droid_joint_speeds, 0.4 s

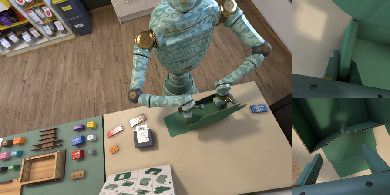R joints 67 37 -75 104 105 -112 20, 445 -155 107, 2 2 -100, 99 -16 2, 78. L joints 67 29 -96 100 58 -86 110, 490 106 23, 47 1 -88, 2 -100 -1, 13. Torso joints 394. Base. Camera 687 -323 1061, -43 -3 -90, 31 93 -19

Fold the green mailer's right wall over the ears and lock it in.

[-0.14, 0.38, 0.14, 0.19, -0.16, 0.22, 0.40, 0.66, -0.02, -0.02, -0.01, -0.05, -0.03, 0.03, -0.01, 0.88, 0.000, 0.000, 0.000, 0.000]
